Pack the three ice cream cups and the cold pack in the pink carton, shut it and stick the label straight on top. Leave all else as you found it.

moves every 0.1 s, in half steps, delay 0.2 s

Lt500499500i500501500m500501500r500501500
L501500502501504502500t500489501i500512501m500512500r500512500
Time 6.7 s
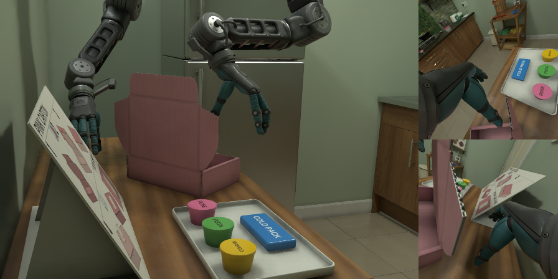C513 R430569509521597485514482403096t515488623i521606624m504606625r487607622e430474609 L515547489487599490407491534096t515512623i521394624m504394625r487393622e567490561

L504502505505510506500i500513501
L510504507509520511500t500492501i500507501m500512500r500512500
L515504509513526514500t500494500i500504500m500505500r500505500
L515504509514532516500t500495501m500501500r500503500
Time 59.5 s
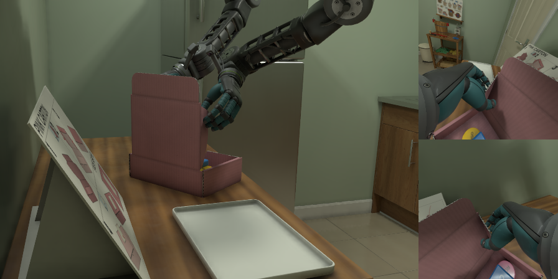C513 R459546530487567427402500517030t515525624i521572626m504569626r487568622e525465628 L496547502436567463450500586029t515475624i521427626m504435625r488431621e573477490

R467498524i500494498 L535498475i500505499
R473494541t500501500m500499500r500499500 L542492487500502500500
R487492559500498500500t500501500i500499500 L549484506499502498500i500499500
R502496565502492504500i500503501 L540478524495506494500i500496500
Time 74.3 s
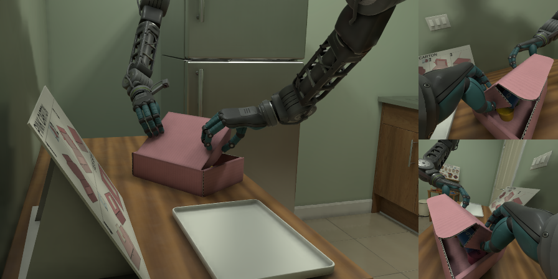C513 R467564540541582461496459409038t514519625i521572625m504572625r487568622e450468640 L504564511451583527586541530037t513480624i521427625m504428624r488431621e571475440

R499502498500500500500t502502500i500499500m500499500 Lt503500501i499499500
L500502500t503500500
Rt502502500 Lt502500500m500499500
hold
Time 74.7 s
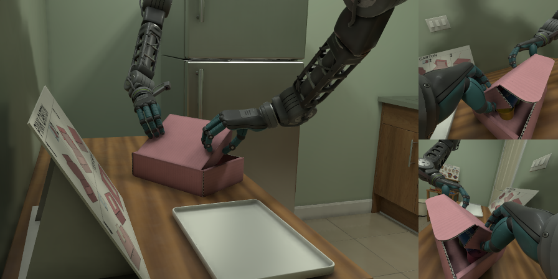C513 R467564541540582459496458410038t514518625i521571625m504571625r487567622e452469640 L504565511450583527586542530040t514481624i521426625m504427625r488431621e570476442

hold
Rt502502500m499500500 Li500501500
Ri499500500 L500498500t503497500i500502500m500501500
L507486497
L516470491t503496500i500503500m500502500r500501500
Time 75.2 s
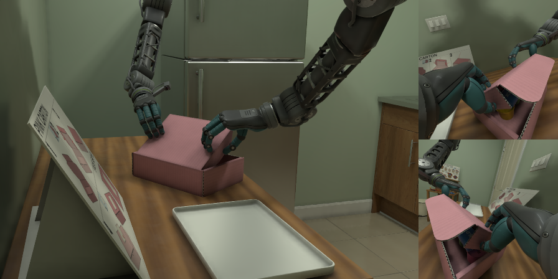C513 R467565540540582460496458410039t514518625i521572625m504571625r487566622e452469640 L504565511451583527586542530041t514482624i520426625m504426625r488431621e570476442

R503502501t501501500i500499500 L526454486500498500500t501496500i500501500
Rm501500500 L534446487499496498500t501499500i501498500m500499500r500494500
L544436500497490495500e530462484
L550428517495482489500e537464505
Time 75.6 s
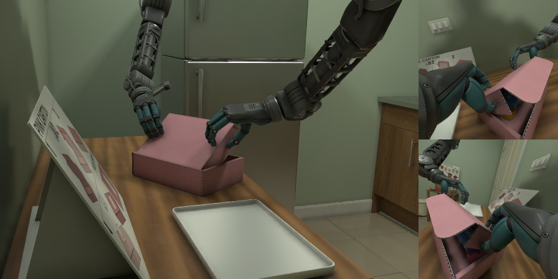C513 R466564540540582460496458410039t514518625i521573626m503572625r487567622e452469640 L507560509451583526586542530038t515481624i520428625m504427625r488431621e573472438

L523440545493474485500e538486544
L481462568491470484500
L443484586491472484500
L429494590492474484500
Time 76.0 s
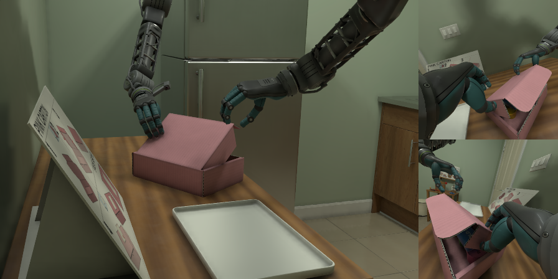C513 R467564540540582460496458410040t514518625i521573626m504572625r487567622e452469640 L515547512454587519585536539040t515480624i521426625m504426625r488425621e580466439

L424500588493474485500
L421502587494476487500e469536638
L424504583494478487500e456530633
L426504578494480487500e448522625
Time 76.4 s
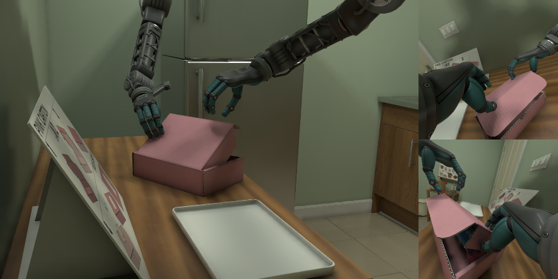C513 R467564541540582460496458409040t514518625i521573626m504572625r487567622e452469640 L502545529461592505579530553040t515480624i521426625m504426625r488425621e581473466

L442514560497484488500e450516596
L458526533498490492500e459514559
L477534506
L489536494
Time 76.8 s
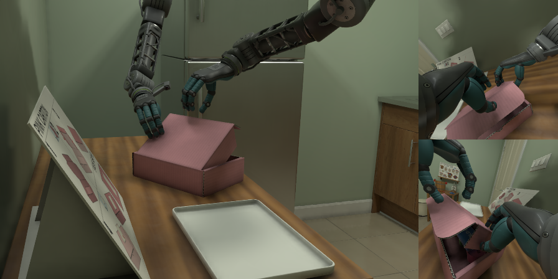C513 R466564541540583460496458409040t514518625i521573626m504573625r487567622e452469640 L488547544469595496573526563040t515480624i521426625m504426625r488425621e571478491

L497526493
hold
Lt499500500
hold
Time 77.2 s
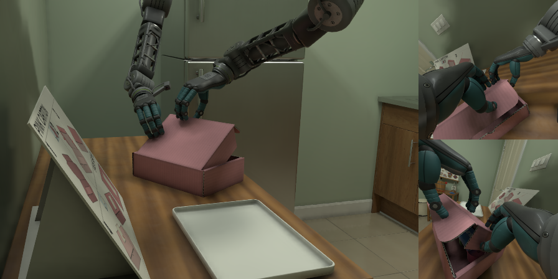C513 R467565541540583460496458409040t514517625i521573626m504572625r487567622e452469640 L485553544471596496572525564040t516481624i521426625m504426625r488425621e567480494

R500500500
R489490505t501501500i500499500
R476476509t500499500i500501500m500501500r500501500
R466478502502500510500t500497500i500504500m500503500r500503500 Lt498499501
R465490492506502523500t500494500i500508500m500507500r500509500
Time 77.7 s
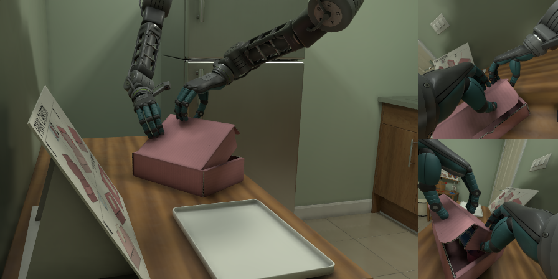C513 R466564541540583460496458409040t514517625i521572626m504572625r487567622e452469641 L485553544471596496573525564040t516481624i521426625m504426625r488425621e567480494

R468506477509504533500t501489500i500514500m500514500r500519500
R465516468510504537500t501491500i500511500
R465522461511504539500t501495500r500512500 L499502498
R466522460509504540500 Lt499500499
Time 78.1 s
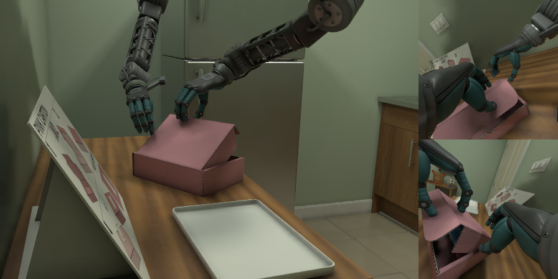C513 R459562540528589463500461408053t514512625i521580626m504579625r487575622e450466642 L485553544471596496573525564040t515480625i521426625m504426625r488425621e567480494

R473526466510504535500
R480532472508502527500
R490544478504502518500
R500554485
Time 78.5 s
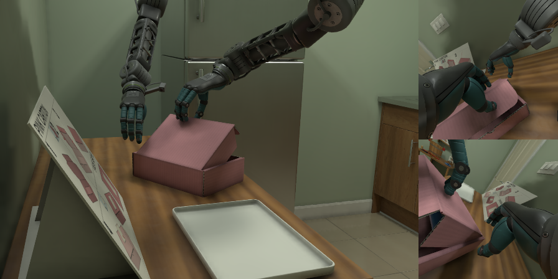C513 R451567533502595469507469405066t515506625i521587626m504587625r487587622e448470638 L485553544471596496573525564040t515481625i521426625m504426625r488425621e567480494

R511552495501500502500 Lt500499500
R511536504
R513522514 L497508499495500504500
R517516518 L497516497492500506500t501499500
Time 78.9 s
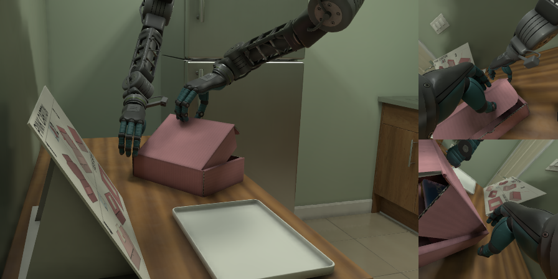C513 R450577530495595470508471405066t515506625i521587626m504587625r487587622e454477633 L485553544471596496573525564040t514481624i521426625m504426625r488425621e567480494

R510508513 L492522493491500509500
L491524489491500509500
Ri501498500 L490522487489500509500
L489520485489500509500t501498500
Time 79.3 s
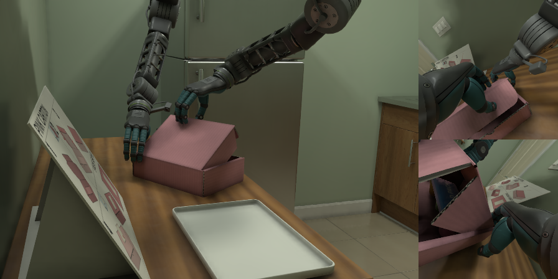C513 R453580532495595471508471405066t515506625i520589626m504587625r487587622e459478633 L484556543468594492572530563041t514482624i521426625m504426625r488425621e565481494

Ri501497500 L487522486489500509500t500497500
Ri501496500 L491526489490500507500t500496500e468518497
L493528494t500494500e462520493
Ri501495500 L497530499t499493499e461520492
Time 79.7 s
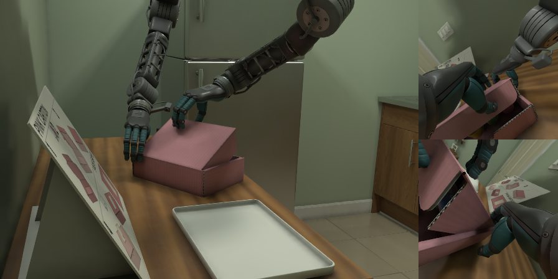C513 R453580532495595471508471405067t515506625i520589625m504587625r487587622e459478633 L483560541462591486570538561043t516484625i521426625m504426625r488425621e561483495

L501530502e466516498
L503528503t499492499e471512500
Ri501495500 L503526501t499491499e475510503
L503526501t499490499i499501500e477508502
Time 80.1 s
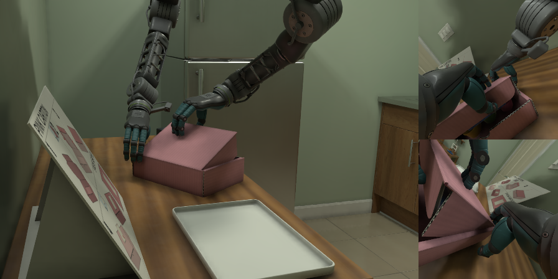C513 R453580532495595471508471405066t515506625i521588625m504587625r487587622e459478633 L482565541460590483569541559045t516484625i521425625m504424625r488425621e554487494

L500520500t499489499m500504500e483506501
hold
L499508498t499488498
Lt499487498m500506500
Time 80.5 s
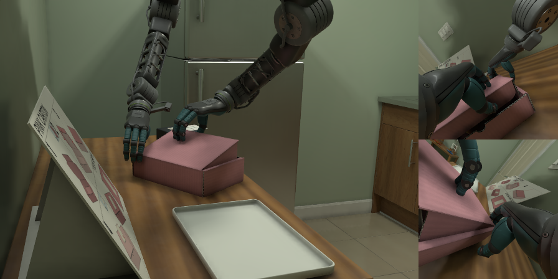C513 R453580532495595471508471405066t515506625i521587625m504587625r487587622e460478633 L483568542460590482569542559046t515485625i521425625m504423625r488425621e550488494

Ri501495500 Lt499492498i500495500m500501500r500495500
Ri501495501 L499504498504498494500t499500500i500487500m500493501r500488500e499504489
L500502500509498485500t499502500i500485500m500491501e499508483
L501502502512498483500t499503500i500491500m500491501
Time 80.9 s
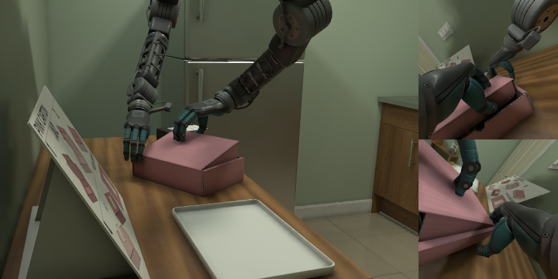C513 R453580532495595471508471405066t515506625i521587625m504587625r487587622e460478633 L483569542460590482569542559045t515484625i521425625m504422625r488424621e549488495

R503502503i501494500 L503502503515500484500t498502500i500499500
L506502504516500486500t498501499m500499499
L505502502516500486500t498501500
L506504504516500486500m500503500
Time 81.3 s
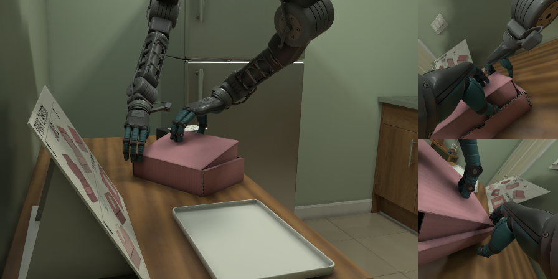C513 R453580532495595471508471405066t515506625i521587626m504587625r487587622e460478633 L484569543469594488571532563063t515490625i521412625m504412626r488413621e550489492

L509506505517500485500t501502500m500504500
L510510507515500489500t501502500
Ri500497500 L507518506512500492500m499505500
Ri500499500 L507522506508500494500t501501500m499506500
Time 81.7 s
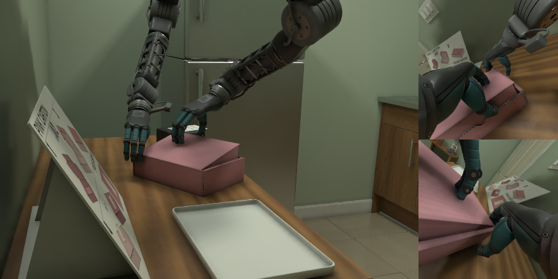C513 R453580532495595471508471405065t515506625i521585625m504587625r487587622e460478633 L485569544477597498573519565064t514491624i521413626m504410625r488413621e554488489

L506522504506500495500m499507500
L505518502e492506497
Ri500501500 L501514502504500498500m500505500e489506496
L501510502
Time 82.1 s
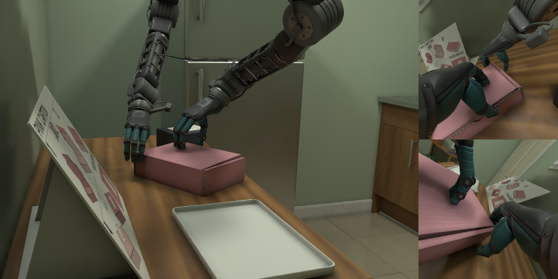C513 R453580532495595471509471405064t515506625i521584625m504587625r487587622e460478633 L486573545481598503574512566064t515492624i521413626m504413625r488413621e554488489

L503508503m501502501
Ri500501500
hold
R500498500i500501500 Lm501502502
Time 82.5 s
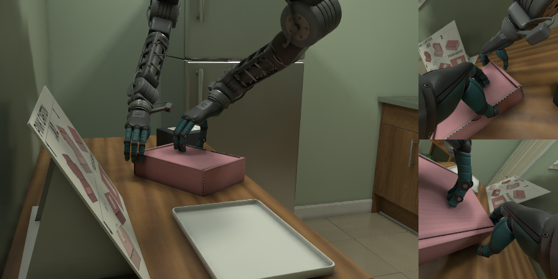C513 R453580532495595471509471405065t515506625i521585625m504587625r487587622e460478633 L486574545481598504574512566063t515493624i521413626m503415624r488413621e553489488

R497482497500504500500 L503490501m501501502
R491462495500508500500i500501500 L504468500t500496500i500503500m500505501r500504500
R488432503 L514448487500504500500t500488500i500511500m500513500r500512500
R488408512t500501499i500496500m500496500r500497500 L530440471496510502500t500488500i500511500m500513499r500512500
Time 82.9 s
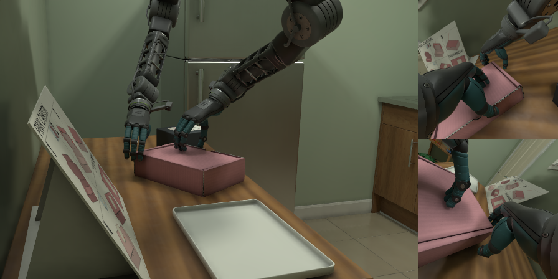C513 R453578532494595471507471404065t515506625i521586625m504587625r487587622e459478633 L486572545482598504574511566063t515492624i521413626m504416626r488413621e553489488

R492412535490498493500t500509499i500488500m500488500r500488500 L552452450493516503500t500489500i500512500m500513499r500512500
R497434556480492485500t500510500i500488500 L569470435489522505500t500490500i500511500m500506500r500510500e551482406
R505456577472488478500t500512500i500489500m500488500r500488500 L582486425487526506500t500492500i500506500m500504500r500505500e544478396
R499462584468488477500t500509500i500495500m500495500r500494500 L582492420485528507500t500497500i500505500r500504500e538472397
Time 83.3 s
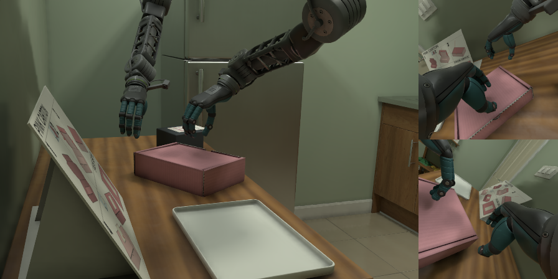C513 R450562536496594467505467406054t515511624i521579625m504580625r487581622e452467642 L493562538481598503579514560037t515480624i521426626m504430625r488427621e562486479

R499466589468488477500t500503500i500497500m500496500 L579494422485526507500t500501500e534466401
R502470590468488479500t500503500 L581494423487526506500t500496499i500505499m500503499e527464406
R499474575472490482500i500497500 L580494421487526506500t500498500i500502500m500501500e522460409
R498480558478494486500i500499500 L579494424487526506500t500493499i500504499m500502499e516458415
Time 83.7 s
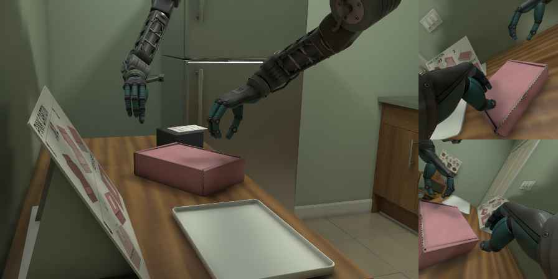C513 R452553553514585449507448415037t515520624i521572625m504572625r487572622e462459651 L510560522477597497588522542028t515475624i521433626m504433625r488432621e571481458

R501490535487496491500 L567494436489520505500t500500501i500498500m500499500e509462434
Ri500501500 L551496452491516504500t500501500
R499500503 L527498472
hold
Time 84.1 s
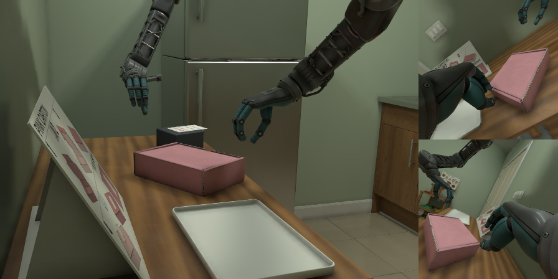C513 R452549562523576439505437423034t515522624i521570625m504571625r487572622e462456653 L524558507472596494593528525022t515471624i521435625m504434625r488432621e574473441

hold
hold
hold
B500500496
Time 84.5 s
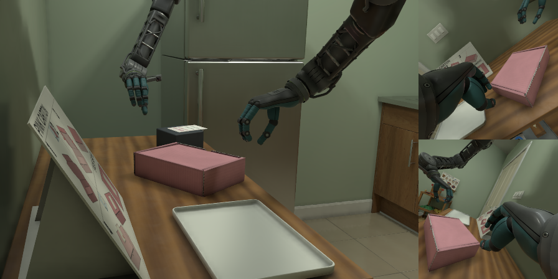C513 R452549562523576439505437423034t515522624i521571625m504571625r487572622e462456653 L527558505472596493593529523025t515473624i521433625m504433625r488432621e574470438

B500500486
B500500474
B500499462
B500499451
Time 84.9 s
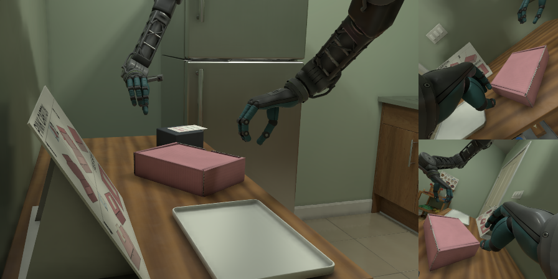C513 R453549564522576439503437423034t515522624i521571625m504571625r487572622e464456654 L526558505472596494593529521025t515473624i521433625m504433625r488432621e573470437

B500499441
B500499433
B500499426
B500499421
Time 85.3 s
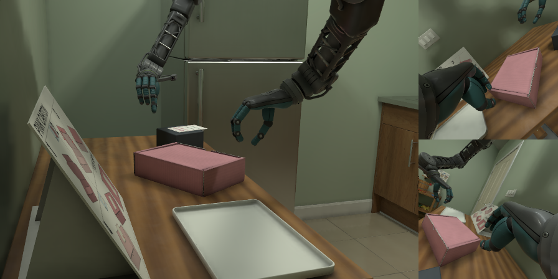C513 R458549572513576436492437423034t515522624i521571625m504571625r487572622e480456659 L522558503471596498595529507025t515473624i521433625m504433625r488432621e560470430

B500499418
B500498417
B501498417
B501499419
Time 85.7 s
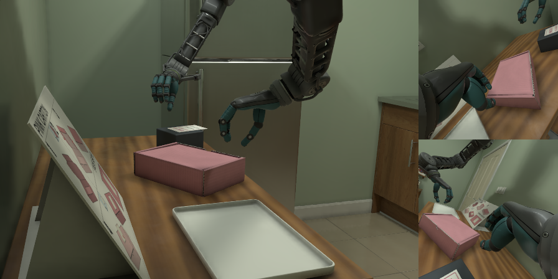C513 R468549583498576435475437427034t515522624i521571625m504571625r487572622e509456663 L515558501471596504595529485025t515473624i521433625m504433625r488432621e537470422

B500499423
B500499429
B501499437
B501499446
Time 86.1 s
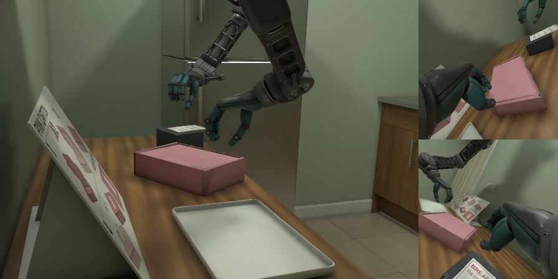C513 R481549591484576437459437434034t515522624i521571625m504571625r487572622e539456660 L508558501473596511589529464025t515473624i521433625m504433625r488432621e511470419

B500499456
B500500467
B500500479
B500500491
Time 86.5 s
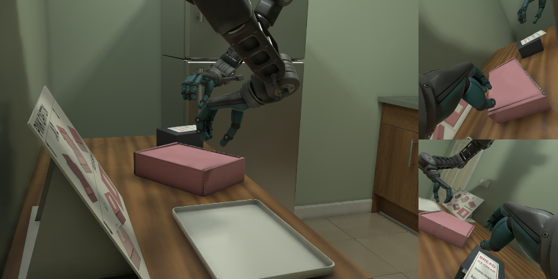C513 R490549596475576440450437441034t515522624i521571625m504571625r487572622e558456654 L503558502475596515583529452025t515473624i521433625m504433625r488432621e493470421

hold
hold
hold
hold
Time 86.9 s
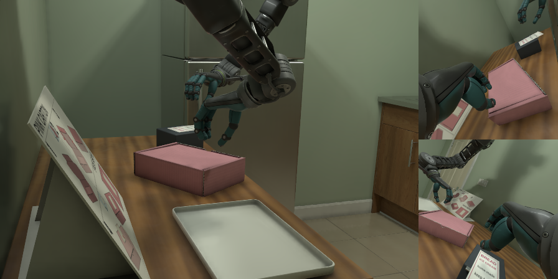C513 R491549596473576441449437442034t515522624i521571625m504571625r487572622e563456652 L502558502475596515581529450025t515473624i521433625m504433625r488432621e488470421

R509510516497504503500
R517524532496510506500
R531540552493518510500
R536548565491522513500
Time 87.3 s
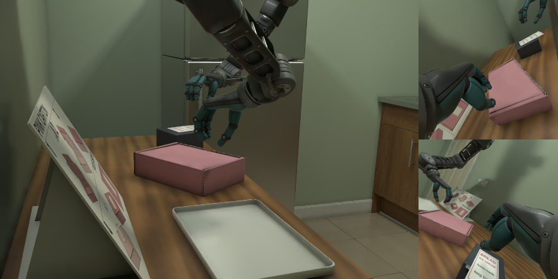C513 R492551598471575440449435444034t515522624i521571625m504571625r487572622e563457652 L502558502475596515581529450025t515473624i521433625m504433625r488432621e489470421

R536556569491524513500
R529556559491522513500
R516552535494514507500
R501544513
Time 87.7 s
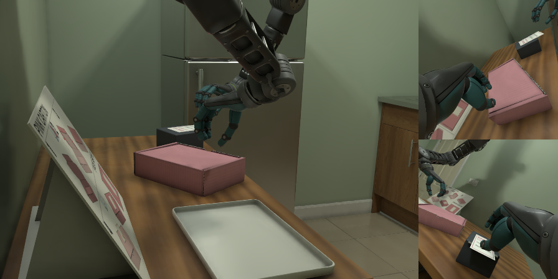C513 R498560611456568441447428456034t515522624i521571625m504571625r487572622e565464645 L503558502475596515581529450025t515473624i521433625m504433625r488432621e488470421

R495526503
R496510500500500500500
hold
hold
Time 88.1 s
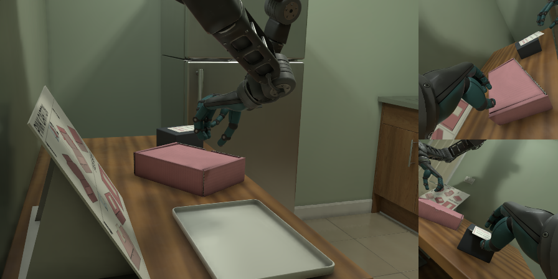C513 R499567613452566442447426460034t515522624i521571625m504571625r487572622e560472639 L502558502475596515581529450025t515473624i521433625m504433625r488432621e489470421

R490512492
R480524485
R471528476
R470522474t500505500i500495500m500495500r500494500
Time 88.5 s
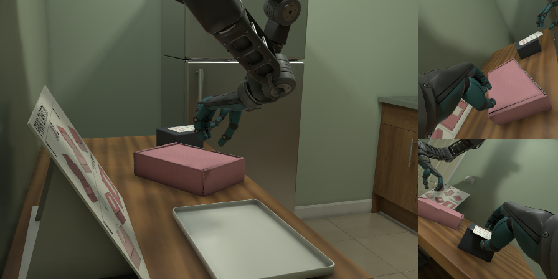C513 R498569613452566442446426460034t515522624i521571625m504571625r487572622e560473638 L503558503475596515581529450025t515473624i521433625m504433625r488432621e488470421

R472512478
R474504481t500505500i500495500m500495500r500494500
R483500488t500505500i500495500m500495500r500494500
Rt500504500i500495500m500495500r500494500
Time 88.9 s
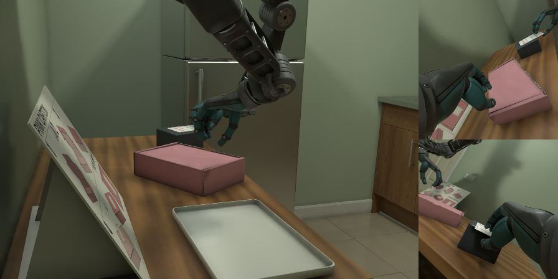C513 R492573608452566442447426460026t515526624i521567625m504567625r487567622e555478635 L503558502475596515581529450025t515473624i521433625m504433625r488432621e489470421

Rt500504500i500495500m500495500r500494500
Rt500504500i500494500m500495500r500494500
Rt500505500i500494500m500495500
Rt500505500m499500500r500499499
